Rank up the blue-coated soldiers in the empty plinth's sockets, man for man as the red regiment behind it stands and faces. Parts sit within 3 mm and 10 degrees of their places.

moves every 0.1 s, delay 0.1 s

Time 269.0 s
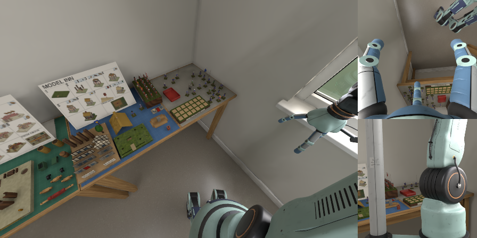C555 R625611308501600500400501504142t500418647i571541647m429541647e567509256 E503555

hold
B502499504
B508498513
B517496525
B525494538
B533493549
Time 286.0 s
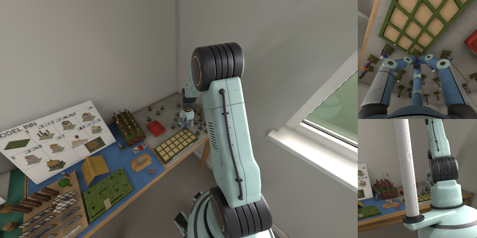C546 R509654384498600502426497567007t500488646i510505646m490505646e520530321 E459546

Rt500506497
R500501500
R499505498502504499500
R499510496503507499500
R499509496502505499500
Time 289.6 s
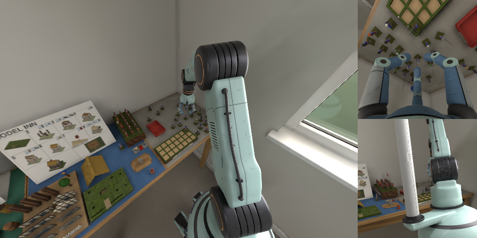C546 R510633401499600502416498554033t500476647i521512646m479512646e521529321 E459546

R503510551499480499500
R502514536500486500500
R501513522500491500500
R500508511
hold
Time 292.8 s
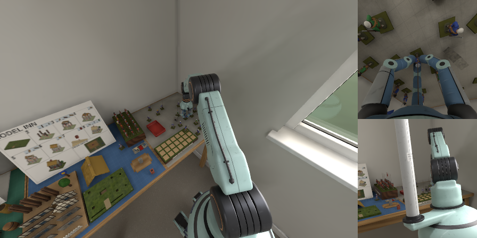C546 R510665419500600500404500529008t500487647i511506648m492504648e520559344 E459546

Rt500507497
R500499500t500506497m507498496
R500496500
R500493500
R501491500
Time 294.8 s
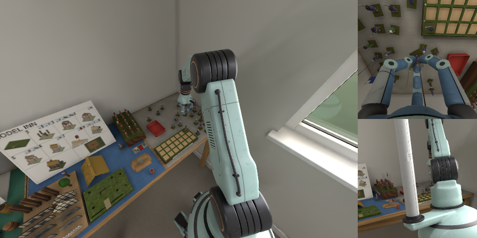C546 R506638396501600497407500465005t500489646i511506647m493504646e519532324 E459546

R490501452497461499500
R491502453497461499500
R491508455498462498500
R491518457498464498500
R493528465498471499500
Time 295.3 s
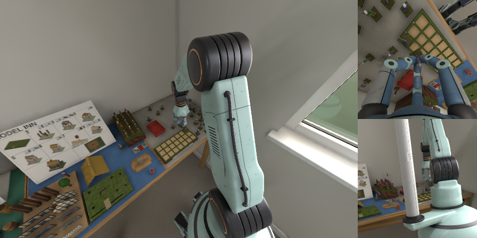C546 R502641373507600497448501414005t500489646i512506647m493504646e517524312 E459546

R496534477499481499500
R498531488500490500500
R499521496500497500500t501504498i489493493m505500498
R500512499
R500504500500500500500
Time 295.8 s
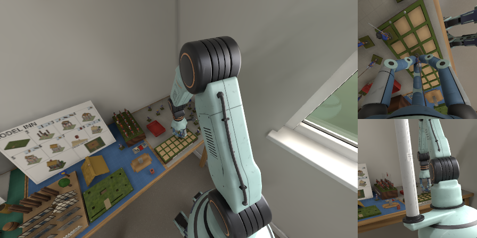C546 R500656364509600497471500404005t500489646i511506647m493504646e513526313 E459546

hold
hold
R500503500500503499500
R500505500500506497500
R499506500
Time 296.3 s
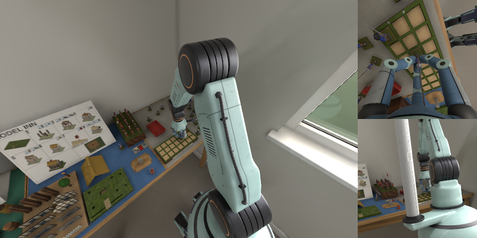C546 R500657364510599497469500405005t500489646i511506647m493504646e512527314 E459546

R499506500500502499500
R499505500
R499504500
R499504500
R499503500
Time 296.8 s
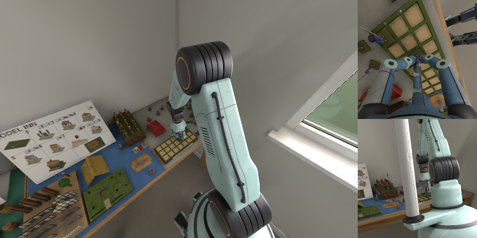C546 R500660364512599497466501406005t500489646i511506647m493504646e511529316 E459546

R500503500
hold
R500502500t501503499i491494495m504501499
R500501500t501503499i492494495m503501499
Rt501503499
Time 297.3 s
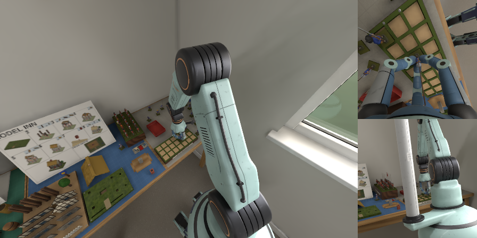C546 R500661364512599497466501406006t500489646i511506647m493504646e510529317 E459546

R500501500t501504498i491494494m504500498
Rt500502499i494496497m502501499
Rt500501500i498499499m501500500
Rt500499500i501500500m499501500
Rt500497500i503501500m497502500
Rt500494500i504502500m495503500
Rt500493500i504503499m492505500
Rt500496500i502502500m494504501
hold
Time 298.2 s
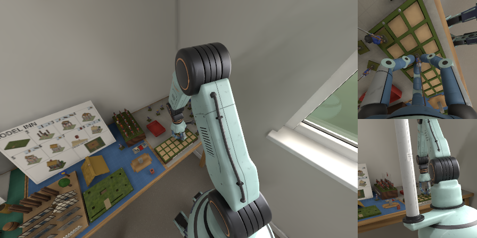C546 R500661364512599497466501406016t500484646i515508647m488507646e510529317 E459546

R500499500
R500492500i499500500
R500483500
R500468500
R500456500
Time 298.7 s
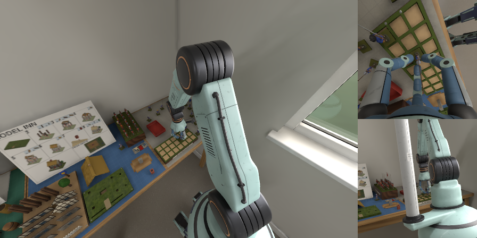C546 R500657364512599497466501406020t500482646i516509647m485509647e511527314 E459546

R500452500
R500454500
R500467501499503500500
R501481503500507500500
R502492506500516501500
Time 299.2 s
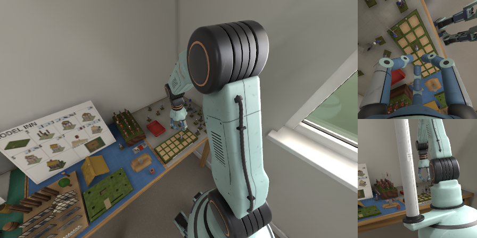C546 R500633364511599497463501407020t500482646i516509647m485509647e517518302 E459546

R504498509500525501500
R506501511500532501500
R505501512501536501500
R505500512502537501500
R506500511502537501500
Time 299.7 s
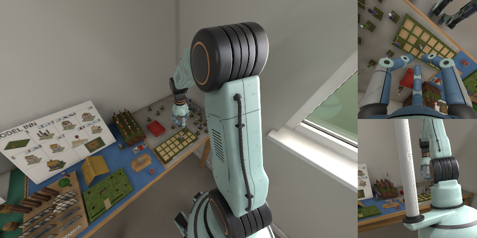C546 R502632369507600493424501435020t500482646i516509647m485509647e518519305 E459546

R506500512502538501500
R506500512502537501500
R506500512503537500500
R505501511503537500500
R505506511502537500500
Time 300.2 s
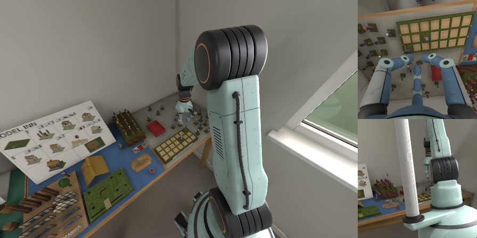C546 R505632375500600495400500500020t500482646i516509647m485509647e520521308 E459546

R506512512502537499500
R505521512502535499500
R505526510502531499500
R504523507501523499500
R502515504501514499500
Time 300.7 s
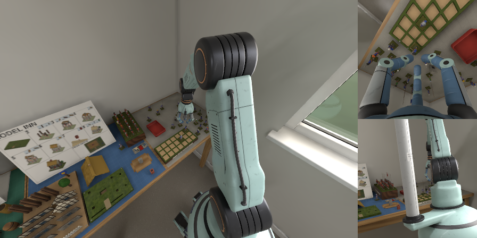C546 R508641382499600499422500562020t500482646i516509647m485509647e520525314 E459546

R501507502501507499500
R500502500
hold
hold
R501503500t500497500i503501500m497501500
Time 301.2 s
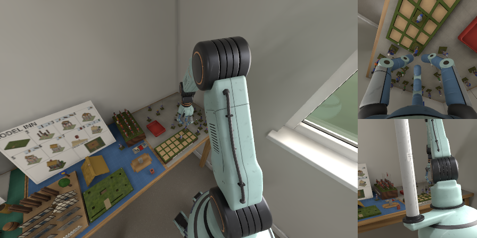C546 R508645383500600500431500572020t500482646i516509647m485509647e520527317 E459546

R501508500
R501516500
R500522500i501501500
R500526500
R500524500
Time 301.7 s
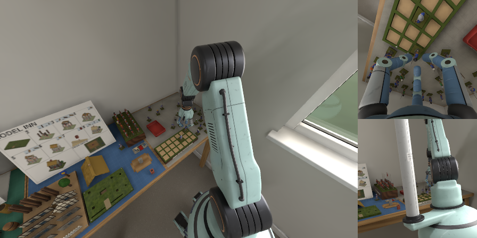C546 R508654383500600500431500572026t500479646i518510647m482510647e519531322 E459546

R500518499
R500511499
R500505500
hold
hold
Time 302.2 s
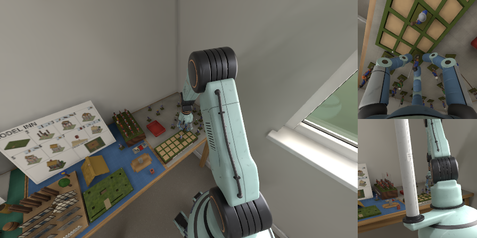C546 R508660383500600500431500572026t500479646i518511647m482510647e518533324 E459546

Rt500504500i496498500m505498500
hold
Rt500504500i496497500m505498500
Rt500504501i496497500m505497500
Rt500504501i496497500m504497500
Rt500504500i495498500m505497500
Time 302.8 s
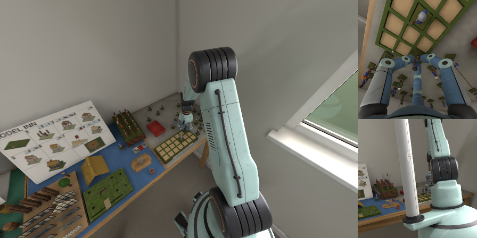C546 R508660383500600500431500572015t500484647i513508647m488508647e518533324 E459546

Rt500506500i495498500m503498500
Rt500501500i495498500m500499500
Rt500502499i498499499m503498498
Rt500505497i495496496m507495496
R500500500t500507496i494495495m509494495
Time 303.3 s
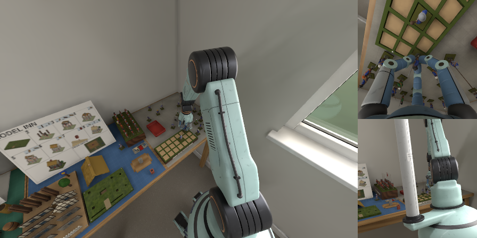C546 R508659383500600500431500572009t500486647i509506647m490507647e518533324 E459546

R500498500t500506497i495496497m507495497
R500496500m505496497
R500494500
R500492500t500506497i496495497
R500492500
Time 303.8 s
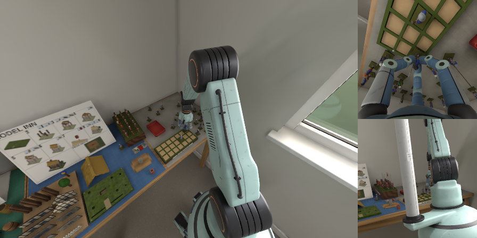C546 R508658383500600500431500572006t500487647i509506646m492505646e518532323 E459546

R500493500
R500496500t500507497
R500498500
Ri495495497
Ri495494497
R500500500501499499500m504496497
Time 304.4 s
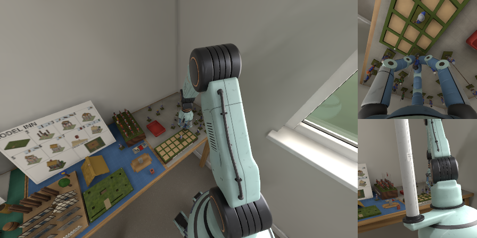C546 R508655383500600500431500572006t500487647i509506646m492505646e519531322 E459546

R501502500507495494500
R501502501512492490500i495494496
R499501500509495492500t500508496i495493496m505496497
R499500500503498497500
hold
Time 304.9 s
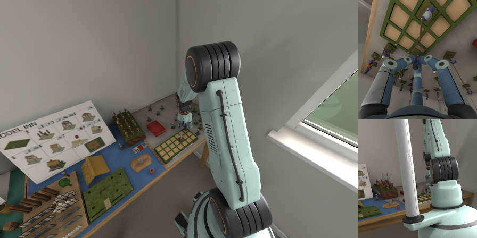C546 R509656383510599512425499567006t500487647i509505646m492505646e516529319 E459546

R501500500500500500500
R500500500
hold
R500501500500501500500
R499503498499503501500
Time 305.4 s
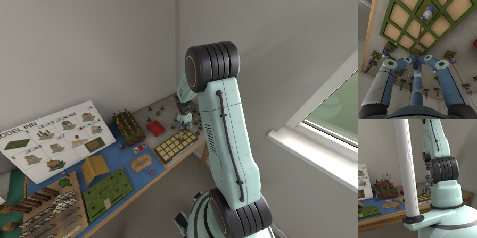C546 R509655383510599513425499566005t500487647i509505646m492505646e516529319 E459546

R498504497499505501500m504496498
R498505498499504501500
R499506500
R500505501
R501504501
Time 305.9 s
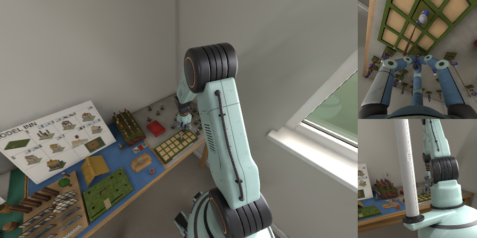C546 R508658383509599511429499570006t500487647i509505646m492505646e515531320 E459546

R501504502
R501504502
R500503501
R500503499
hold
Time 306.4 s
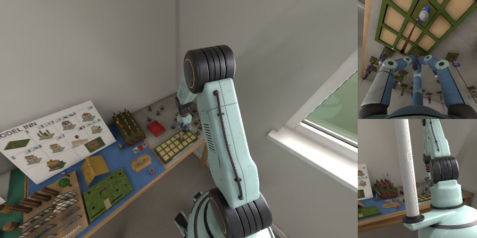C546 R508660383509599511429499570005t500487647i508505646m492505646e515532322 E459546

hold
hold
R500500500t500509496i497493498m504496498
R500499500
R501499501t500508496i498494498m502496498
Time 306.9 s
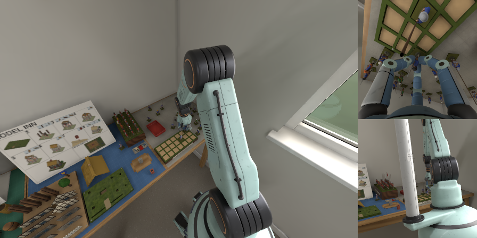C546 R508660383509599511429499570005t500487647i508505646m492505646e515532321 E459546

R503500502t500507497i498496498m501497499
hold
R501500501
hold
hold
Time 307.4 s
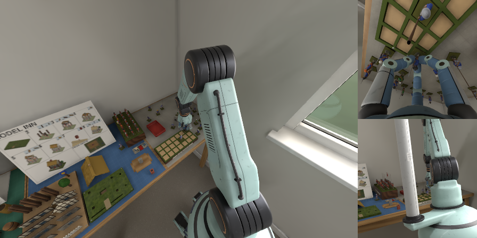C546 R509660384509599511429499570006t500487647i509505646m492505647e516532322 E459546

R500501501
hold
R500502500
R500502500
R499502500
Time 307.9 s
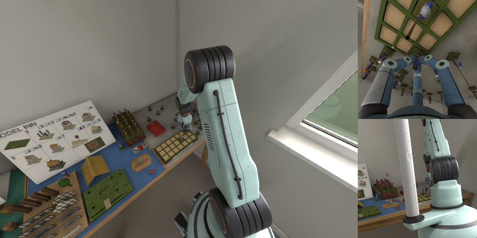C546 R509660384509599511429499570006t500487647i509505646m492505647e515532322 E459546

R499503499t500508496i497495498m503497498
Ri496494497m504496497
Rt500509496i496493497m505496497
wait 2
Rt500504498i498497499m502498499
Rt500499500i499500500m500499500
Rt500498500i502501500m498501500
Rt500496500i504502500m496502500
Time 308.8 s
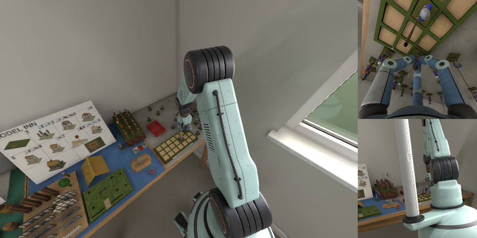C546 R509661384509599511429499570007t500486647i509506646m491505647e515532322 E459546

Rt500492500i509504500m490506500
Rt500492500i509504501
Rt500496500
Ri503502501m497502500
R500495501
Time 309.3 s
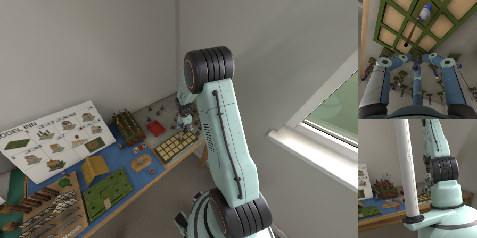C546 R509661384509599511429499570026t500478647i518510647m482510647e515532322 E459546

R500487501
R500474500
R500461499
R504460501
R512470504499501501500
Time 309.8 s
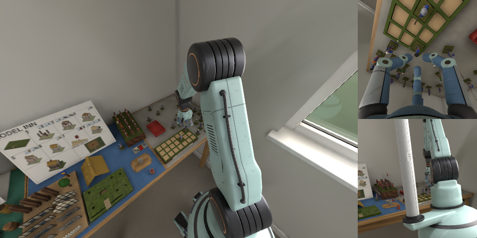C546 R509648384509599511429499570027t500479647i518511647m482511647e517527317 E459546

R526485510497501502500
R542498517495501504500
R550510520494502505500
R550520520495502505500
R540523515496501503500
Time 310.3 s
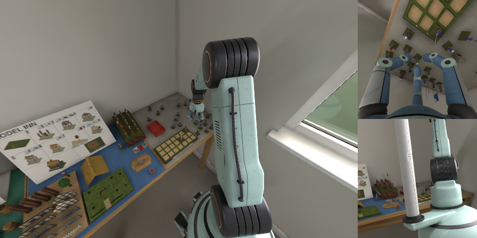C546 R528645391503600503431500572027t500479647i518511647m482511647e526527319 E459546

R524519509498501502500
R510511504
R503505501500500500500
hold
R500500500
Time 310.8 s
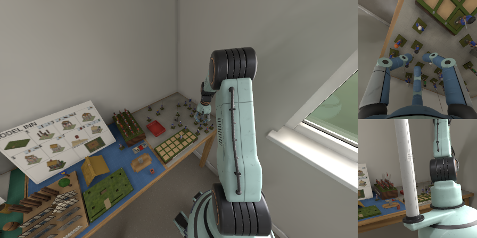C546 R538652395500600500432500573027t500479647i518511647m482511647e532534328 E459546

hold
R499503498t500497500i503501500m497502500
R498508494
R498517493
R499526496
R500528499
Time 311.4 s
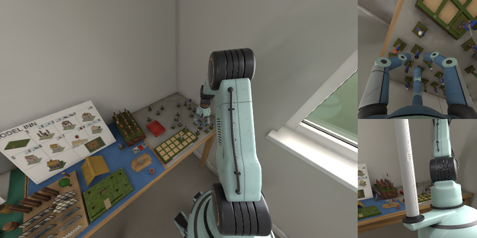C546 R537657393500600500432500573032t500476647i521512647m479512647e532535329 E459546

R500520501
R500511500
hold
hold
R500500500
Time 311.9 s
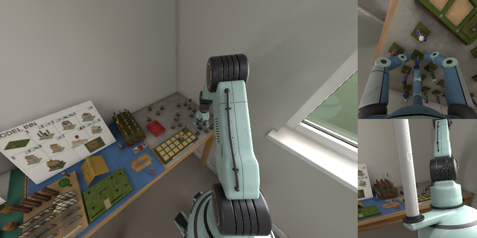C546 R537665393500600500432500573033t500476647i521512647m479512647e532539333 E459546

hold
Rt500506500i495497500m504497500
hold
Rt500506500i495497500m504497500
Rt500506500i495497500m505497500
Rt500506500i495497500m505498500
Rt500506500i495497500m505498500
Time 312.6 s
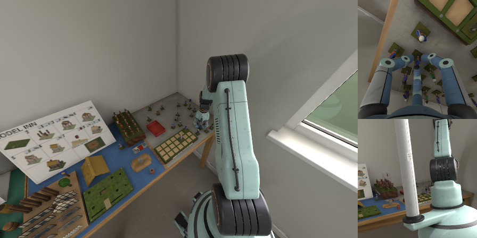C546 R537665393500600500432500573019t500484647i515508647m484509647e532539333 E459546

Rt500506500i494497500m505497500
Rt500506500i494497500m505497500
Rt500501499i499499499m505497499
Rt500504498i495497497m504498498
Rt500507496i491494494m508495495
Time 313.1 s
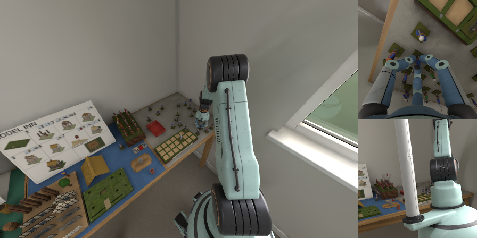C546 R537665393500600500432500573010t500488648i511507648m488507648e532539333 E459546

Rt500509496i489493494
R500499500t500508496i490493494
R500497500
R500494500i491493495
R500491500i492493495
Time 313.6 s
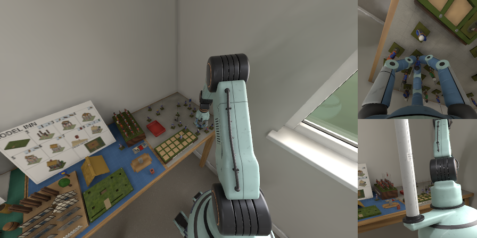C546 R537664393500600500432500573007t500489647i510507647m489506646e532539333 E459546

R500492500
hold
hold
hold
R500491500
R500480500
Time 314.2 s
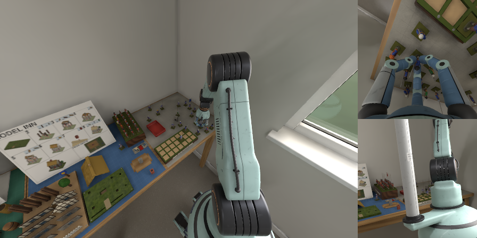C546 R537661393500600500432500573007t500489647i510507647m489506646e532537330 E459546

R496465497
R490454492500498500500
R478457482501495500500i492492495m507497496
R466470473501493500500
R460493469501492500500
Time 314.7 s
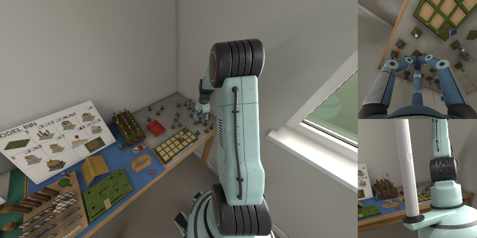C546 R530641387500600502428499569007t500489647i510506647m490506646e527524316 E459546

R461515469501493500500
R472530478501495501500
R484535488500497501500
R494528495
R499518498
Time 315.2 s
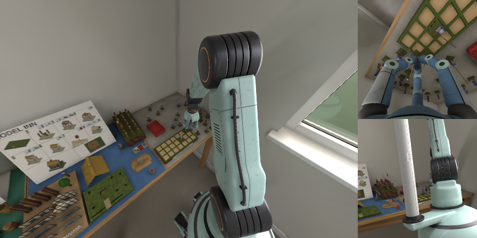C546 R515651376500600503422498562007t500489647i510506647m490506646e522524315 E459546

R500508500
hold
R500500500
hold
hold
R501502500499501501500i492491494m505497497
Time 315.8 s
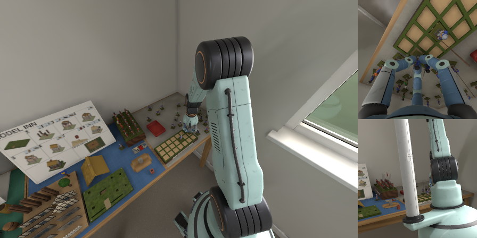C546 R515656375499600503422498562007t500489647i510506647m490506646e521527317 E459546

R501504500499502501500
R500506500499502501500
R500506500
R500505501
R500504501
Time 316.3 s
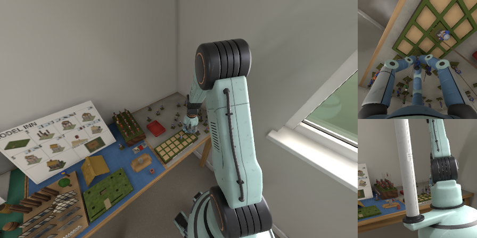C546 R515659375498600502423497564007t500489647i510506647m490506646e522528320 E459546

R500504501
R500503501
R500503500
hold
R500502500
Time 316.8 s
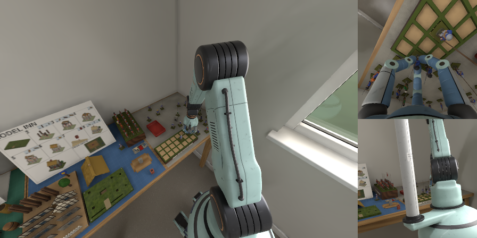C546 R515660375498600502423497564007t500489647i510506647m490506646e521529321 E459546

R500501500
hold
hold
Rt500506497i494494496m503498498
Rt500502499i498498499m501499500
Rt500499500i501500500m499501500
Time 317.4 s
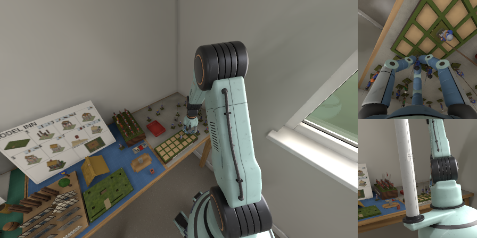C546 R515660375498600502423497564008t500489647i510506647m489506646e521529321 E459546

Rt500497500i503501500m497502500
Rt500495500i505502500m496502500
Rt500486499i511506499m488506500
Rt500488500i509506500m492504501
Rt500492500i506504500
Rt500498500m498501500
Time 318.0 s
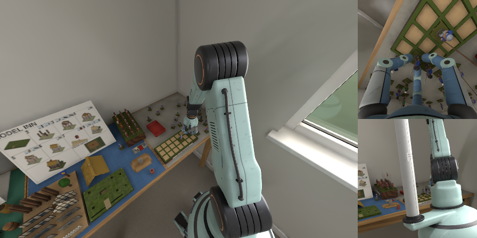C546 R515660375498600502423497564029t500477647i519511646m481511646e521529321 E459546

hold
R500499500
R500493500
R500485500
R500471500
R500459500
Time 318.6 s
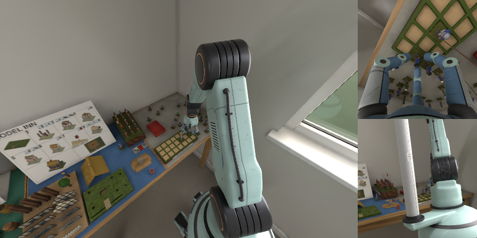C546 R515656375498600502423497564033t500475647i521512647m479512646e522526317 E459546

R501454504
R502455510
R503466523499501499500
R505479536
R508491548
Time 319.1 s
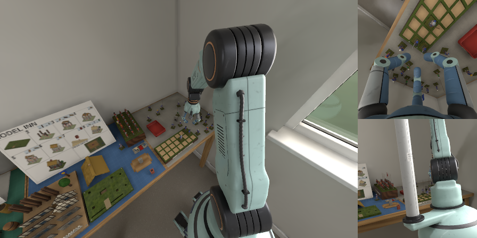C546 R516635381498600502424498564033t500475647i521512647m479512646e524521310 E459546

R509498556500501500500
R510501559500502499500
R509502559
R509506554500501499500
R508512547
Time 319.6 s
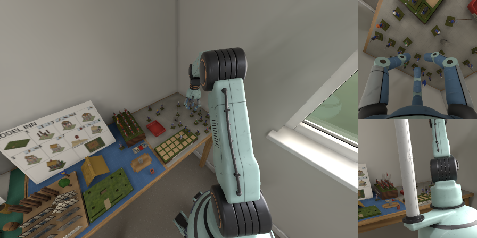C546 R521632410500600500425500566033t500475647i521512647m479512646e526537329 E459546

R505514534501501500500
R503511521
R501506509
hold
R500500500
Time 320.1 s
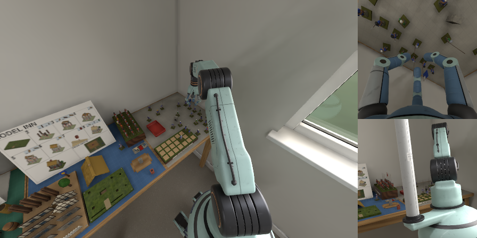C546 R523638426500600500426500567033t500475647i521512647m479512646e528553342 E459546

hold
R500501500t500504500i497498500m503498500
R500504500t500504499i495497498m504498499
R500509500500499500500t500503500i497499500m503499500
R500518500t500503499i496498499m503498499
